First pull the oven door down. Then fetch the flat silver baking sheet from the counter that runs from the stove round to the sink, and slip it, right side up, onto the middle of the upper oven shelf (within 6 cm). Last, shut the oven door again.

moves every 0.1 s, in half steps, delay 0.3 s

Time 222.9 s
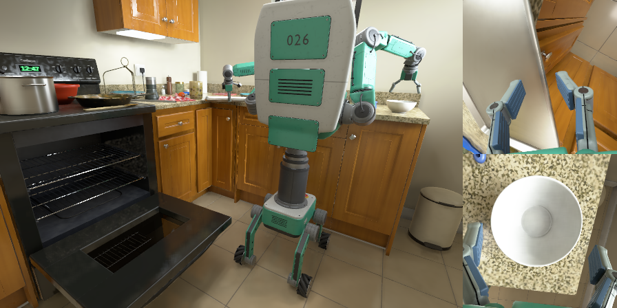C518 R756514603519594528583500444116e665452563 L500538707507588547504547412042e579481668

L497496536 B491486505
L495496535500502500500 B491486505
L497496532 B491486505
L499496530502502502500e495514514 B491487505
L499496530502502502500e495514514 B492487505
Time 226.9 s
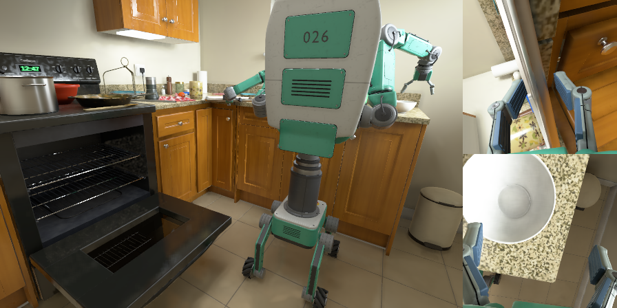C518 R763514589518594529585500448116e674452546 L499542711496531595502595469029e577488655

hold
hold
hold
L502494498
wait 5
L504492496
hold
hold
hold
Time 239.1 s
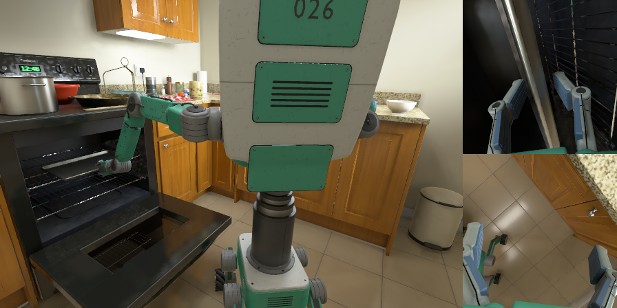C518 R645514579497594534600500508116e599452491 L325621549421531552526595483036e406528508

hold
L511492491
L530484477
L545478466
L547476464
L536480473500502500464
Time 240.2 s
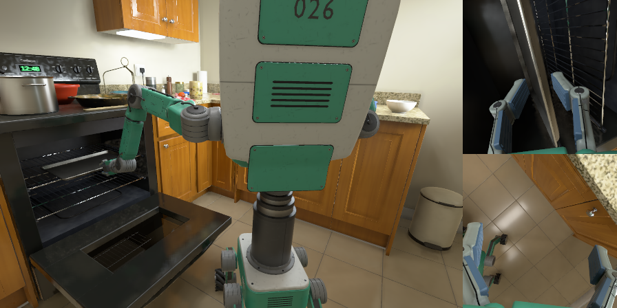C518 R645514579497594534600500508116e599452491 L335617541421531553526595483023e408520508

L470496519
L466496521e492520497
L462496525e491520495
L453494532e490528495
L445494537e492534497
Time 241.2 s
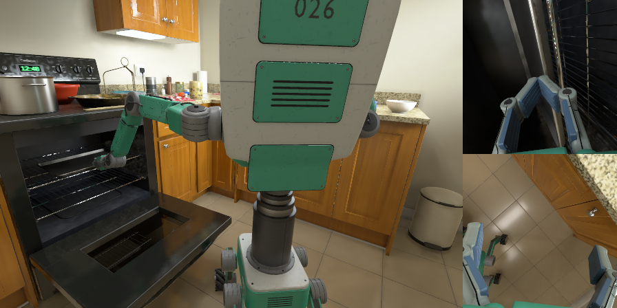C518 R645514579497594534600500509116e599452491 L317615553421531553526595483000e405527506

L449502533
L456502526
L481500510
L513496489
L540486474
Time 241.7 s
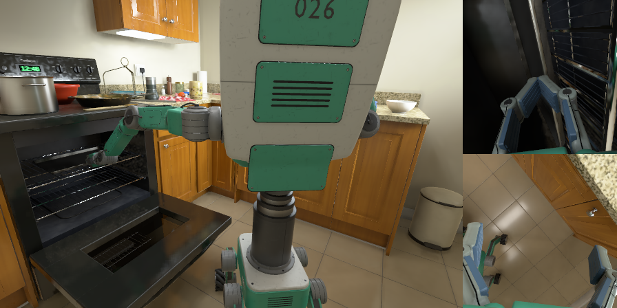C518 R645514579497594534600500509116e599452491 L302615563421531553526595483000e403542504

L559480463
L559480461
L549484468
L532490479
Le500490496
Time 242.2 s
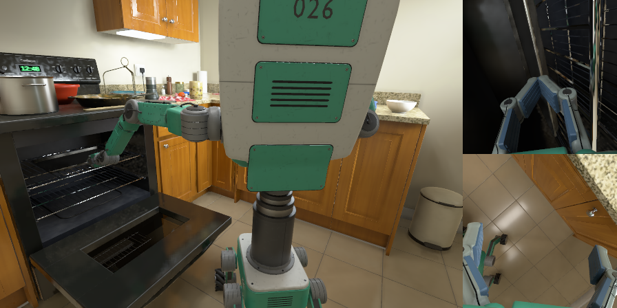C518 R645514579497594534600500508116e599452491 L309614558421531553526595483000e404536505

hold
hold
hold
B500497504
B500486514
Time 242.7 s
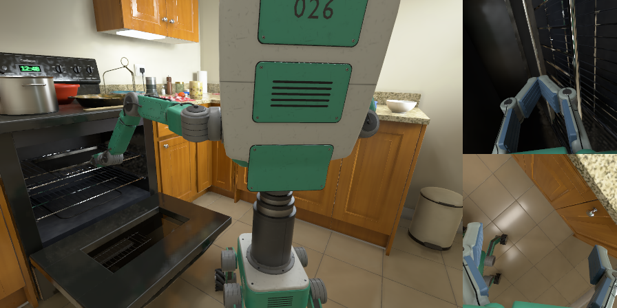C518 R645514579497594534600500508116e599452491 L314613555421531553526595483000e404528506

B500471528
L508486497 B501457542
B502446554
B502440561
B502438563
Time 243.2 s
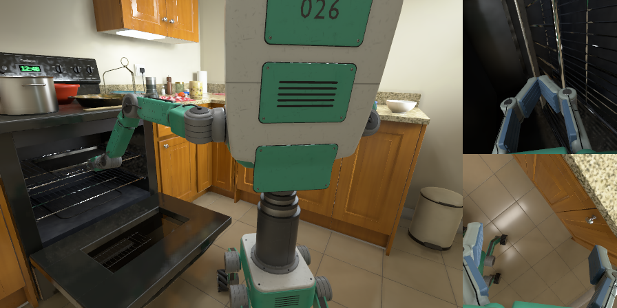C518 R643513585496594534599499514116e603452494 L315615542418532548528595484000e407527500

B502441561
B502448554
B502459544
B501472531
B500486515
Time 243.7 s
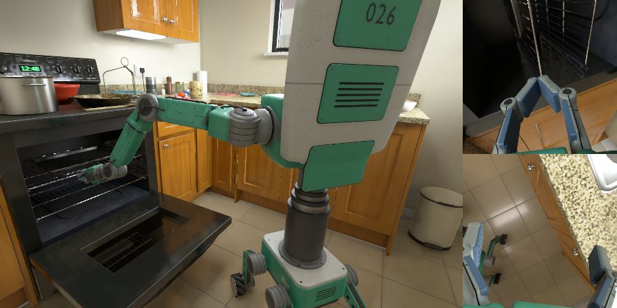C518 R645514609488594532594501535116e622452511 L332612497410531530529595490000e429527476

hold
hold
hold
hold
hold
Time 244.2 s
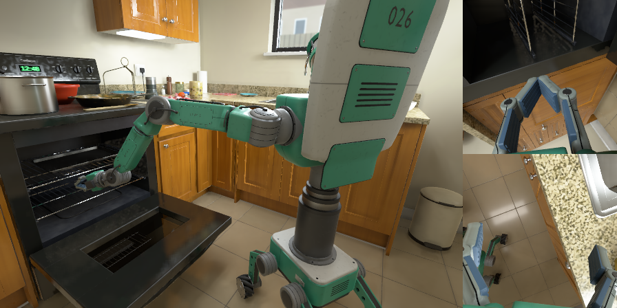C518 R641514617486594531591500542116e627452518 L339613482408531523530595493000e440529465

hold
hold
hold
hold
L528498503498500500510
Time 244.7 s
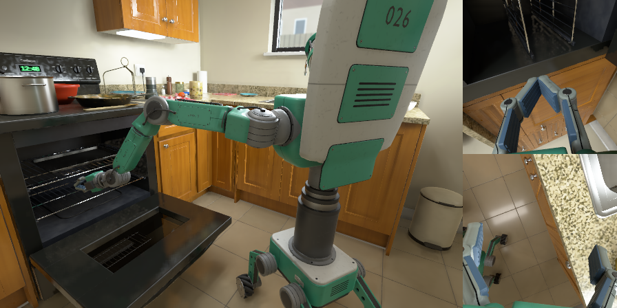C518 R641514617486594531591500542116e628452518 L338613482408531523530595493000e440528466

L559502507496500500515
L587506510494500501500
L602510513494500499524
L612512516492500499500e524478542
L614514514492500501510
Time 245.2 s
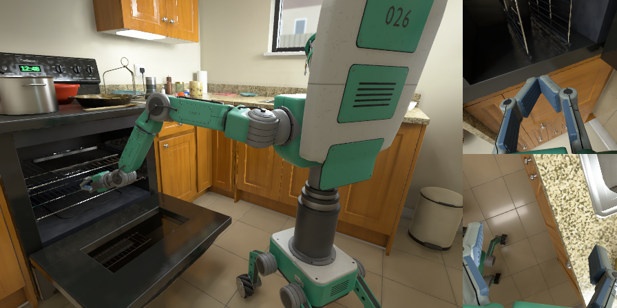C518 R641514617486594531591500542116e628452519 L346614483408532522530595491009e441525468

L614514514492502501500
L614514514492502499511
L615518508494500499500e526500540
L614524500494500501500
L609532486
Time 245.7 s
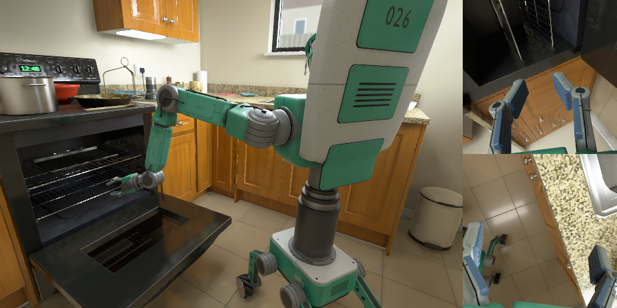C518 R641514617486594531591500542116e628452518 L375618487408534521531594484038e448518479

L606538476498500500500
L601544465
L597548457500500502500e503574514
L592550454e501582510
L592552452500500502500e507590507
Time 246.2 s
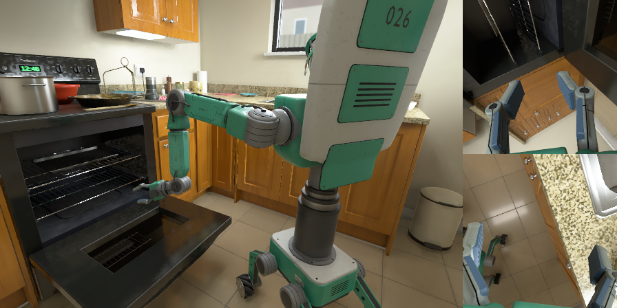C518 R641514617486594531591500542116e627452518 L403626484409535520531593480045e454523489

L590550452500500502500e513594507
L590550450502500504500e514600501
L586556448
L582560449502500504500
L576564447503500506500e544616494
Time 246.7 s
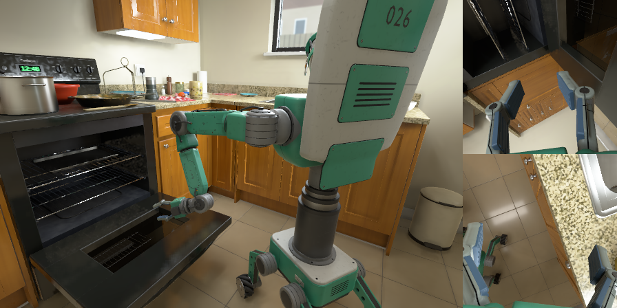C518 R641514617486594531591500542116e627452518 L427640472408533520530594481045e455543492

L571568445505500506500e573620508
L567572444505500506500e598622513
L561576446505500508500e609618506
L558582447505500508500e614612492
L552586451505500506500e615600480
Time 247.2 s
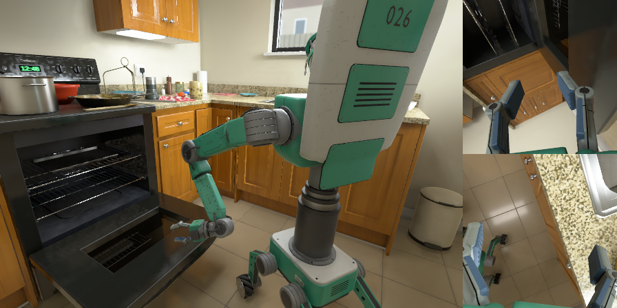C518 R641514617486594531591500542116e627452518 L447658458407529521526595484045e466574491

L543590460502500504500e599588463
L532594471502498504500e568572448
L517598482
L503600494
L484594503
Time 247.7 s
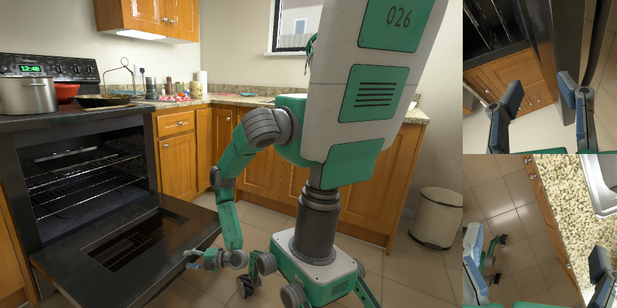C518 R641514617486594531591500542116e627452518 L461681446405522522520597487045e494602487

L467586509
L443568515
L427546519
L423528519
L431516514
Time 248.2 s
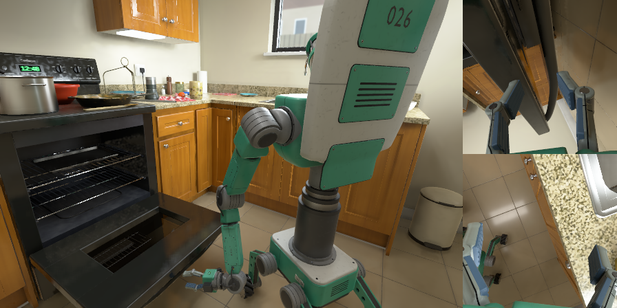C518 R641514617486594531591500542116e627452519 L457706446405521521518598488045e503616469

L443510513
L451506512
L465500511502500500466
hold
L502498498500500498500
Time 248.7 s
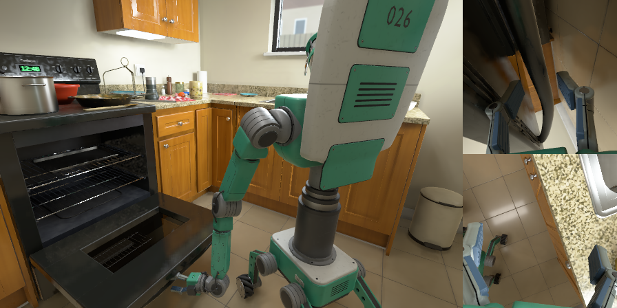C518 R641514617486594531591500542116e627452519 L440713450405521522519597488045e499619458

hold
hold
hold
hold
hold
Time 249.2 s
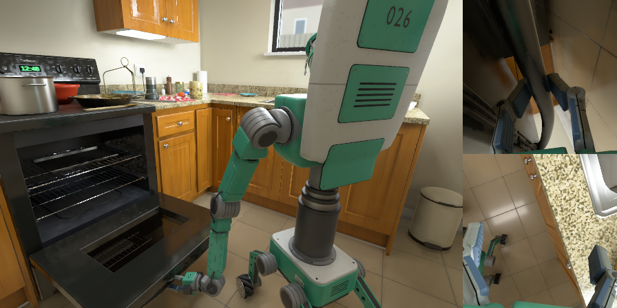C518 R641514617486594531591500542116e627452519 L437713450405522522520597488022e498619457

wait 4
L500492502
hold
hold
L500466500500500500500
L502436500498500498500
L500406502496500498500
L496390502496500498500
L492378505496500498500
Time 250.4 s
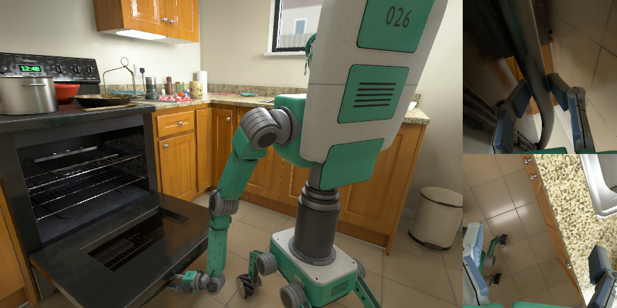C518 R641513617486594531591500542116e627452519 L437710450405524522522597487022e496618460

L489374507496500498500
L485374509494502499500
L479376512494502499500
L475374514496500498500
L472376519496500498500
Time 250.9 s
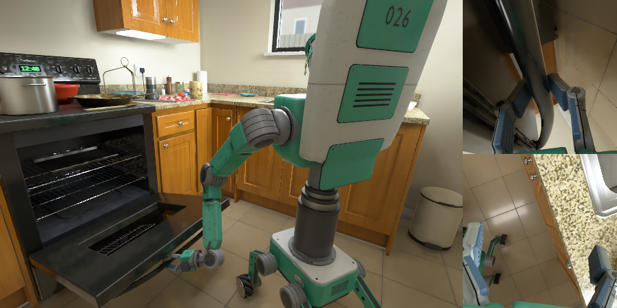C518 R641514617486594531591500542116e628452519 L436684451407531520528594484022e485599485

L466376521496500498500
L462378523496500500500
L458380526496502500500
L454382528496502500500
L451384531494502499500
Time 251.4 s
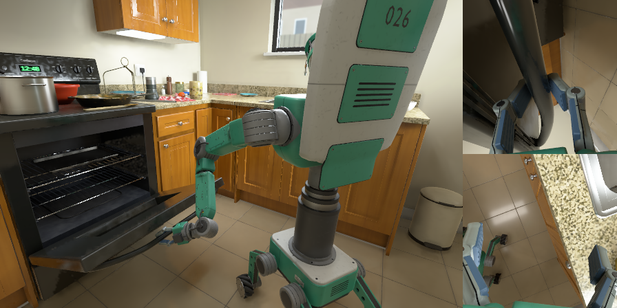C518 R641514617486594531591500542116e628452519 L430655455410539519535591480021e477574501

L445386533494500499500
L441388535496500500500
L437390538496502500500e505376506
L435394540496502500500
L431398542496500500500
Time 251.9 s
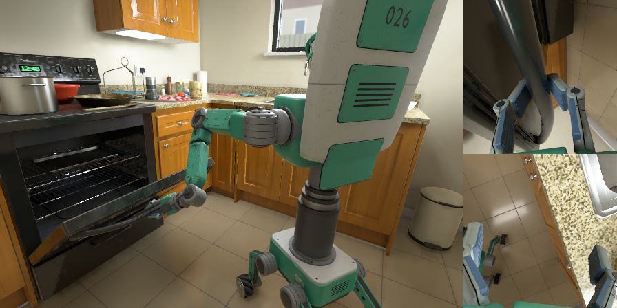C518 R641514617486594531591500542116e628452518 L419629462413545517541588475021e475545509

L430402544496500498500
L426404547496500498500
L422408549496502498500
L424404549496502498500
L420410551498500498500
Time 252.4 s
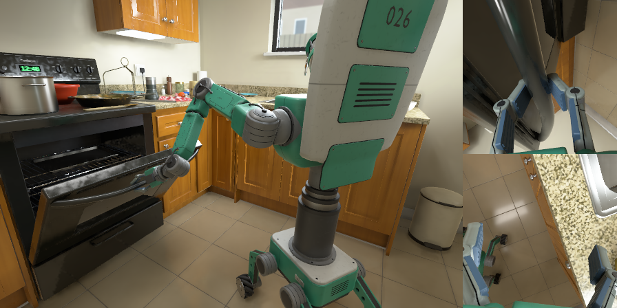C518 R641514617486594531591500542116e627452518 L403605473415551515545585472020e477514508

L418422551498500500500
L420422551496500500500
L420426551496500498500
L419430555498502498500
L417436556498502500500
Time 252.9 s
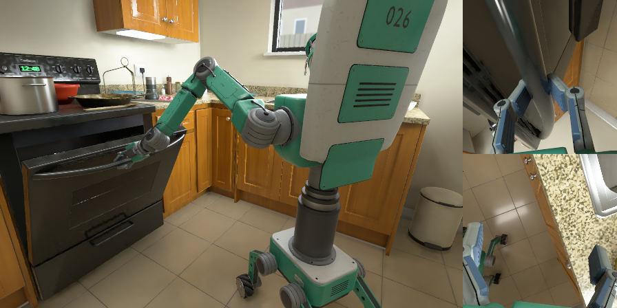C518 R641514617486594531591500542116e627452518 L382586486418555514549581469019e479494501

L417442556498502500500
L417448558498500500500
L419454555498500500500
L422458553498502500500
L438466544
